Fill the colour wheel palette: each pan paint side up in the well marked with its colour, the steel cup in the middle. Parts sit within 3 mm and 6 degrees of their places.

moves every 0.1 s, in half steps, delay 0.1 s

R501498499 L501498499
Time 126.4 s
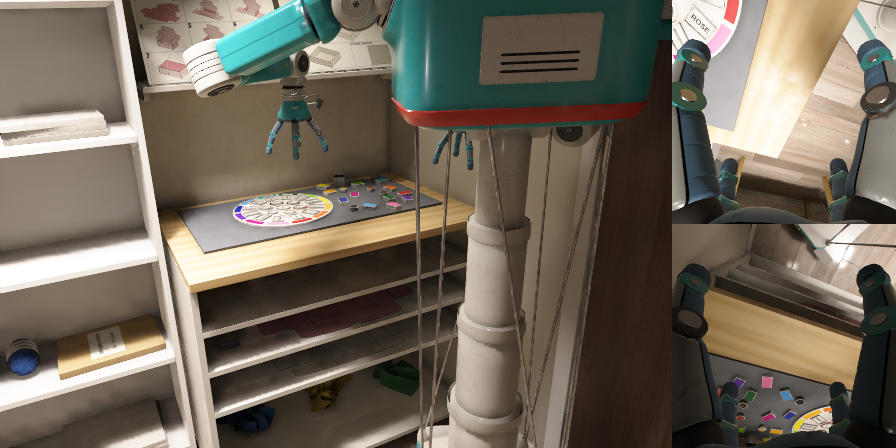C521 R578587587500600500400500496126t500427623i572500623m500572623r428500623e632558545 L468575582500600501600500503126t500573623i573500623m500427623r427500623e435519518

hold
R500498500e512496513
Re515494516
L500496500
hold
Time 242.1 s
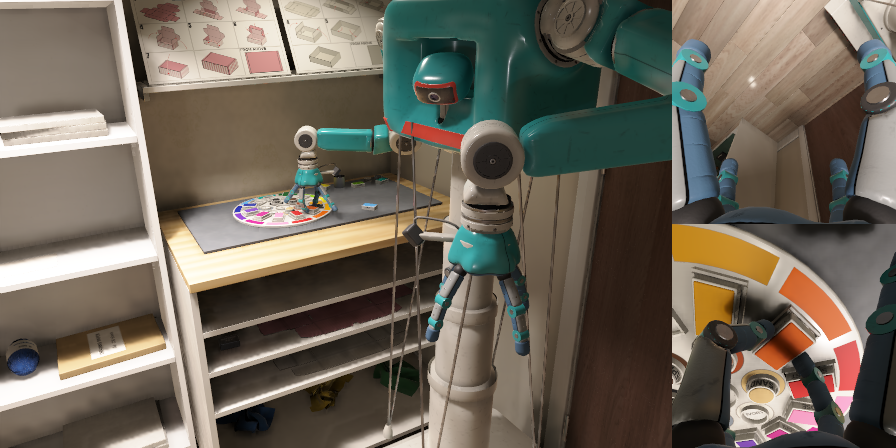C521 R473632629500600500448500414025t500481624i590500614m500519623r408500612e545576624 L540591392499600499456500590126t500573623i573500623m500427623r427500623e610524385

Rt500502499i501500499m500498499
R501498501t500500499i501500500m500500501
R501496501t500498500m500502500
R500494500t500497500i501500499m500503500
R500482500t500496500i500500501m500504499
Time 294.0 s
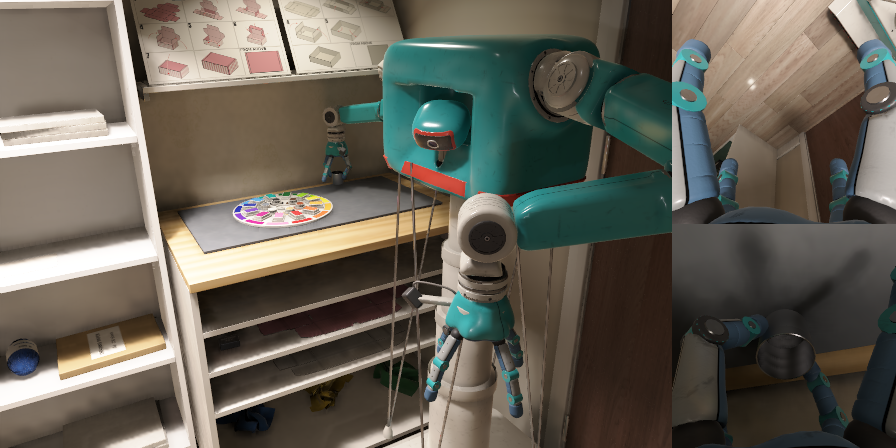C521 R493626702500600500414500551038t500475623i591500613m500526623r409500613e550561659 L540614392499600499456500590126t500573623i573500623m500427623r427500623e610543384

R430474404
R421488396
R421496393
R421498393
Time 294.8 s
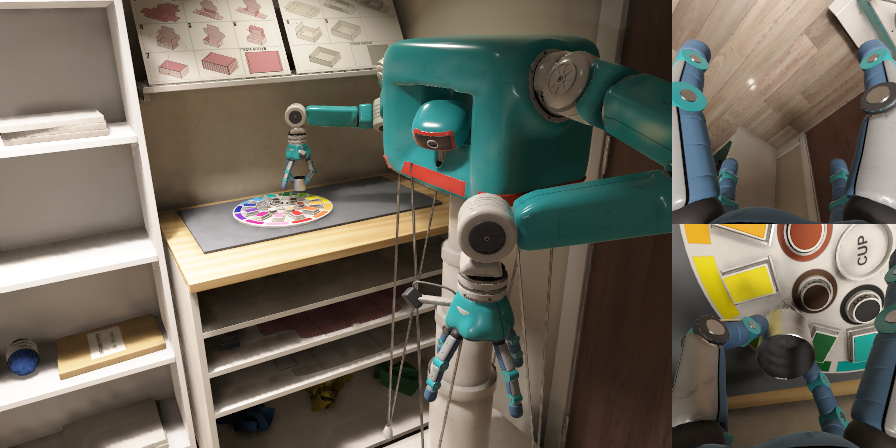C521 R461620659500600501414500551038t500475623i589500615m500526623r411500614e534568656 L540614392499600499456500590126t500573623i573500623m500427623r427500623e610543384

R452522433
R472524459
R488518481
R495508493
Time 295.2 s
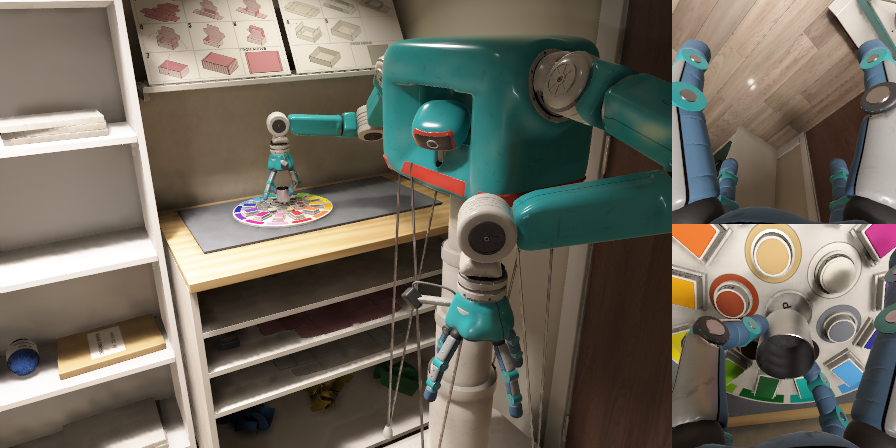C521 R450624644500600501414500551038t500475623i589500615m500526623r411500614e522572652 L540614392499600499456500590126t500573623i573500623m500427623r427500623e610543384

R499500499499500501500
hold
hold
hold
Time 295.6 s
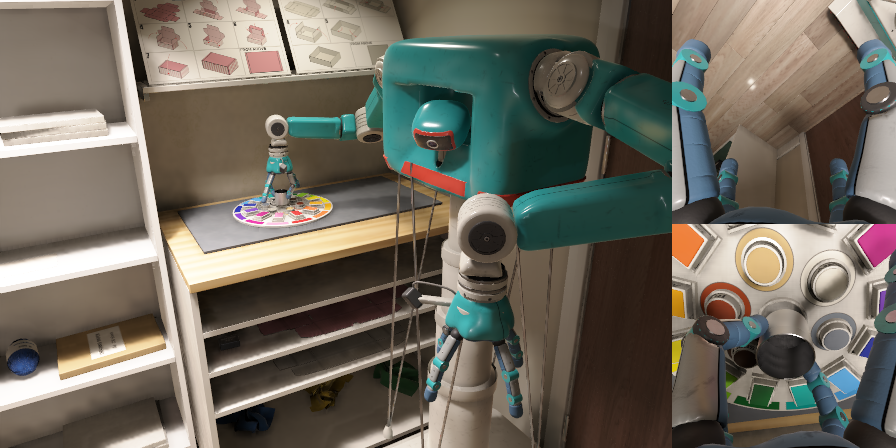C521 R450625643500600500414500551038t500475623i589500615m500526623r411500614e522573651 L540614392499600499456500590126t500573623i573500623m500427623r427500623e610543384

hold
R503498500
hold
R501498501
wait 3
R503502500
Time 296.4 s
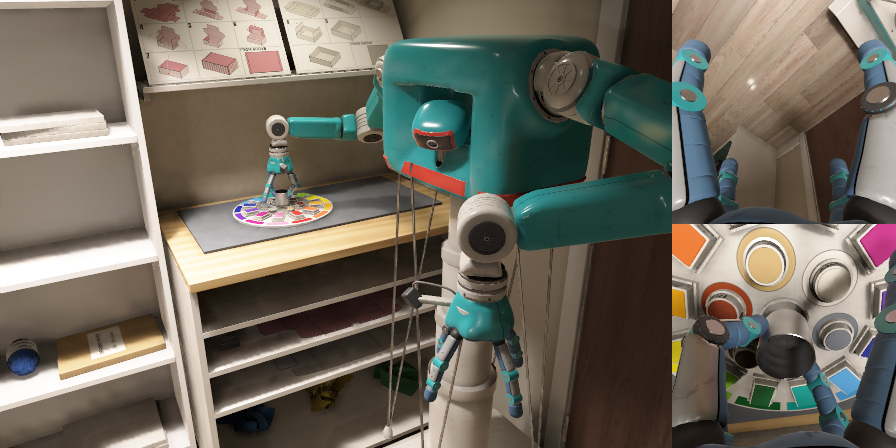C521 R450625643500600500414500551038t500475623i589500615m500526623r411500614e522573651 L540614392499600499456500590126t500573623i573500623m500427623r427500623e610543384

R503506500
R503510500
R500510500
R500508500
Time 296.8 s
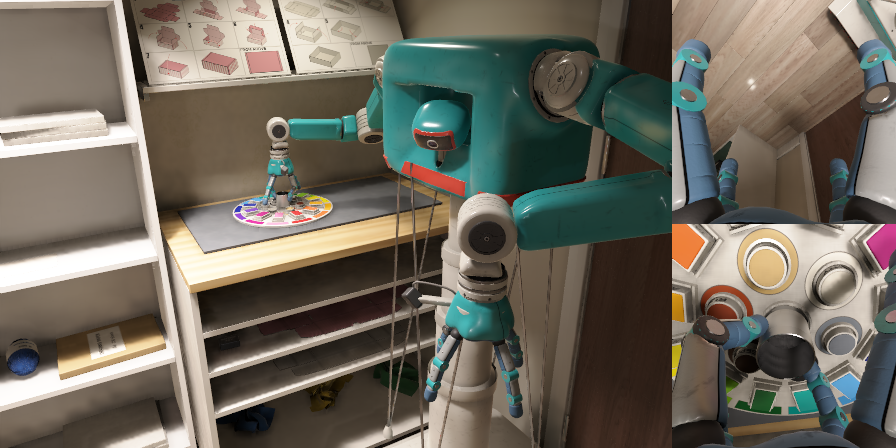C521 R450627643500600500414500551038t500475623i589500615m500526623r411500614e523574651 L540614392499600499456500590126t500573623i573500623m500427623r427500623e610543384

R500506500
hold
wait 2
Rt500502499m500498499
Rt500501500m500499500
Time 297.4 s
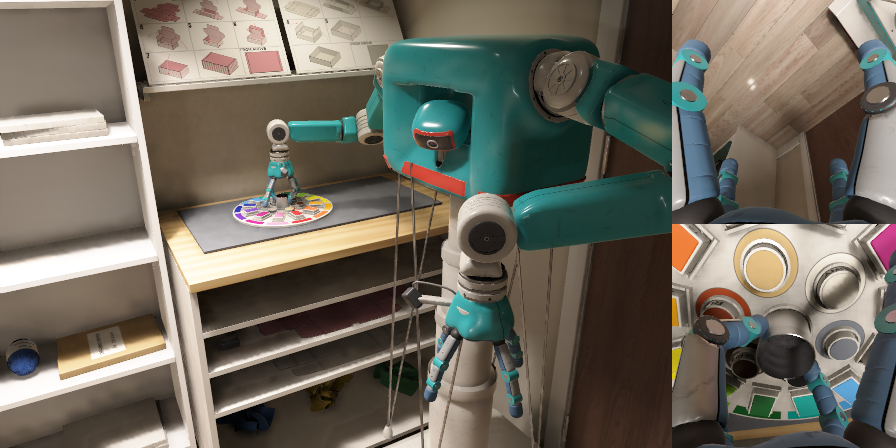C521 R450629643500600500414500551038t500475623i589500615m500526623r411500614e523575651 L540614392499600499456500590126t500573623i573500623m500427623r427500623e610543384

R501496501t500498500m500501500
R501492499t500497500m500503500
R501480493t500496500m500504500
R500466484t500492500i502500498m500508500r498500499
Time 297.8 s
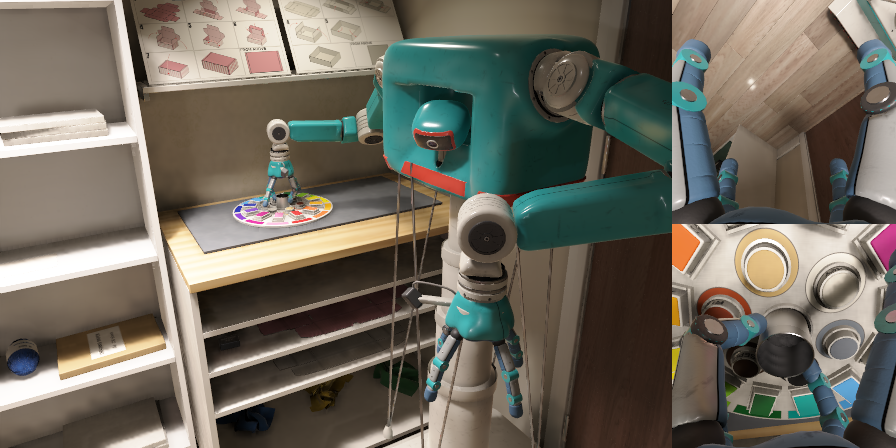C521 R450628643500600500414500551041t500473623i589500615m500528623r411500614e523574651 L540614392499600499456500590126t500573623i573500623m500427623r427500623e610543384

R501450463t500485500i505500496m500515500r495500497
R502438435t500479500i506500495m500521500r495500496e482478511
R501440405i505500496r496500496e468466515
R503454382r497500497e452464509
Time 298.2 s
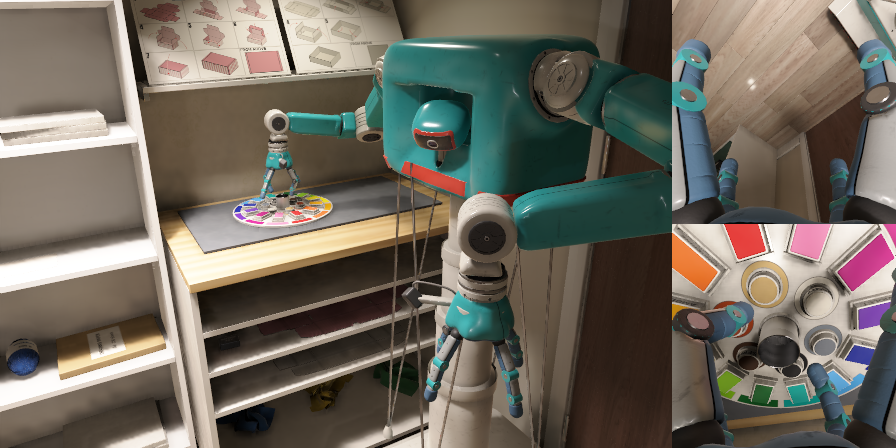C521 R450618635499600500414499551071t500457624i592500612m500542624r407500612e521572652 L540614392499600499456500590126t500573623i573500623m500427623r427500623e610543384

R502474371i502500498e439472497
R502490371e434486484
R501498384i501500499e435498474
R502498401e444512467
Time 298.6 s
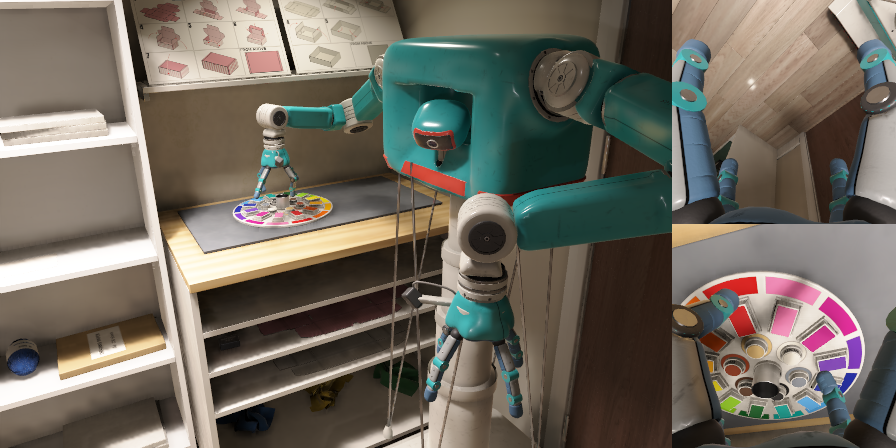C521 R451612608500600501414499551090t500448624i595500609m500552623r405500609e508566652 L540614392499600499456500590126t500573623i573500623m500427623r427500623e609543384

R501498429e459508474
R502498456497500500500e471492488
R502498480e486488498
hold
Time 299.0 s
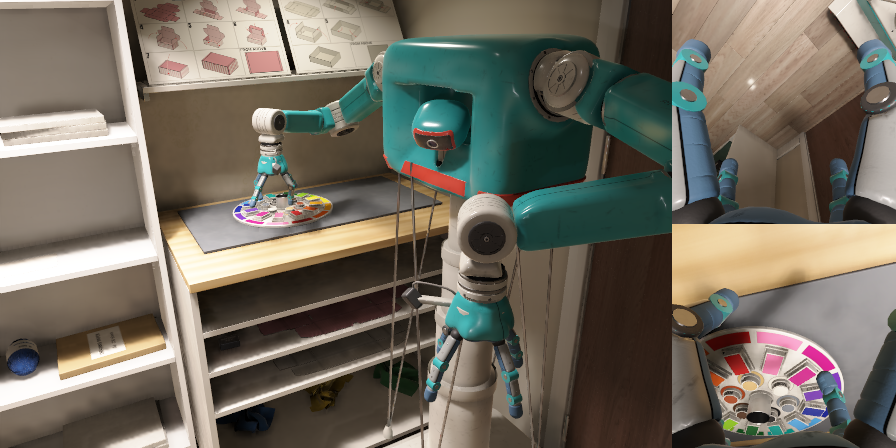C521 R451612591500600501414499551090t500448624i596500608m500552623r405500609e498566646 L540614392499600499456500590126t500573623i573500623m500427623r427500623e610542384

R501498501
hold
hold
hold
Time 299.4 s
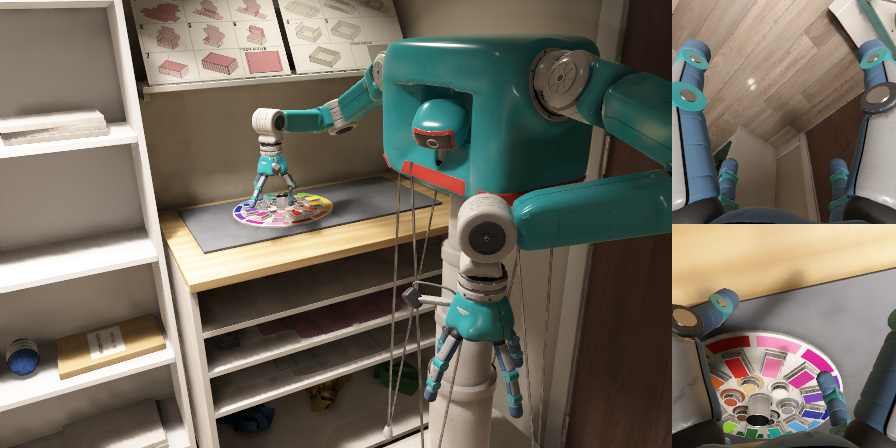C521 R451612591500600500414500551090t500448624i596500608m500552623r405500609e498565646 L540614392499600499456500590126t500573623i573500623m500427623r427500623e610542384

hold
hold
hold
hold
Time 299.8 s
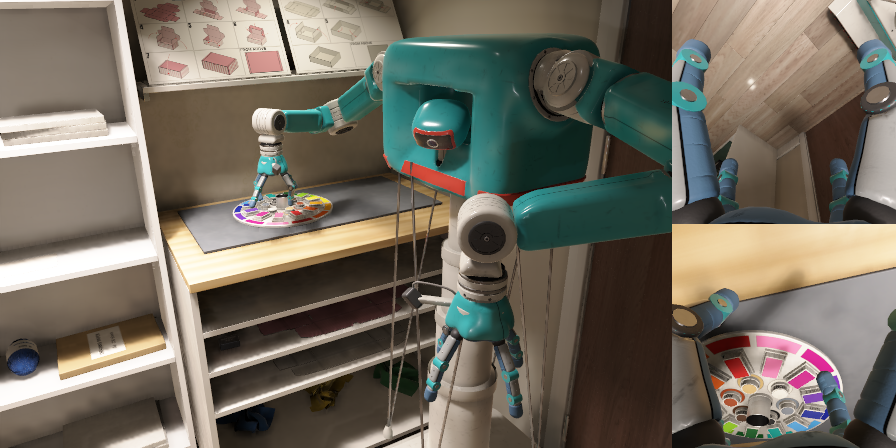C521 R451612591500600500414500551090t500448624i596500608m500552623r405500609e498565647 L540614392499600499456500590126t500573623i573500623m500427623r427500623e609542384

hold
hold
hold
hold
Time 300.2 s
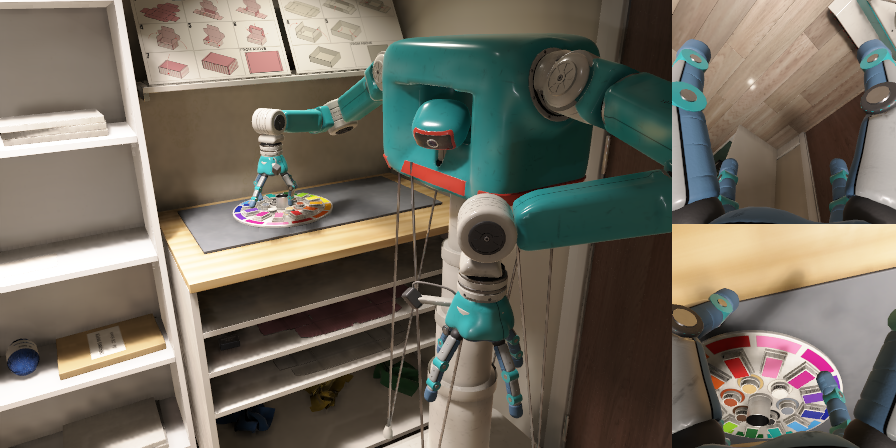C521 R451612591500600500414500551090t500448624i596500608m500552623r405500609e498565647 L540614392499600499456500590126t500573623i573500623m500427623r427500623e609542384

done
